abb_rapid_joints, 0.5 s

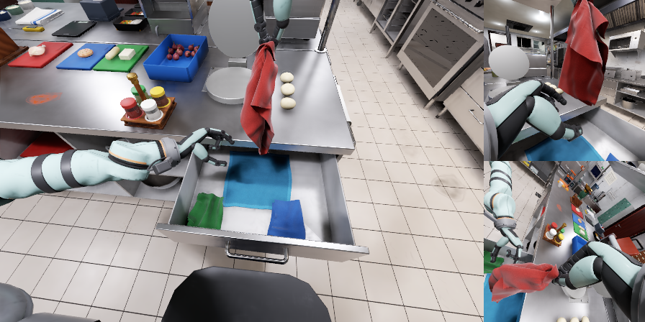R joints 153 47 -125 90 -33 49 146, 496 2 1180, 0 0 -100, 48 88 -1, 0, tips 13 30 106, 16 41 105, 4 32 102. L joints 46 75 -53 134 25 -20 111, 426 78 969, -1 -82 -57, -93 21 -30, 29, tips 13 -11 104, 13 -69 105, 5 -37 62. Torso joints 215. Base. Head 6 46. Camera 155 9 1326, 57 7 -82, 10 -100 -1
T_ROB_R: MoveAbsJ [153.2,47.3,-125.4,90.4,-33.2,48.7,145.5], vmax, fine, tool0;
T_ROB_R: g_MoveTo 0.0;
T_ROB_R: Set_thumb [13.3,30.3,105.5];
T_ROB_R: Set_index [15.8,40.9,104.9];
T_ROB_R: Set_middle [4.2,31.5,101.8];
T_ROB_L: MoveAbsJ [46.4,74.6,-53.2,134.1,24.7,-19.9,111.3], vmax, fine, tool0;
T_ROB_L: g_MoveTo 29.2;
T_ROB_L: Set_thumb [12.7,-11.0,104.4];
T_ROB_L: Set_index [12.7,-68.8,105.2];
T_ROB_L: Set_middle [5.5,-36.8,61.5];
Set_torso [214.6];
Set_base [0.0,0.0,0.0];
Set_head [5.6,45.8];

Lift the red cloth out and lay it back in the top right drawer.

T_ROB_R: MoveAbsJ [152.1,45.8,-124.9,88.3,-33.0,49.1,145.1], vmax, fine, tool0;
T_ROB_R: Set_thumb [14.9,53.0,96.1];
T_ROB_R: Set_index [16.5,27.8,99.6];
T_ROB_R: Set_middle [4.6,31.6,101.9];
T_ROB_L: MoveAbsJ [53.0,75.7,-58.4,139.1,20.9,-30.2,105.2], vmax, fine, tool0;
T_ROB_L: g_MoveTo 33.2;
T_ROB_L: Set_thumb [12.8,-7.9,104.4];
T_ROB_L: Set_index [12.9,-71.0,105.2];
T_ROB_L: Set_middle [5.5,-36.8,61.7];
Set_torso [215.5];
Set_base [0.2,0.0,0.0];
Set_head [5.7,45.8];
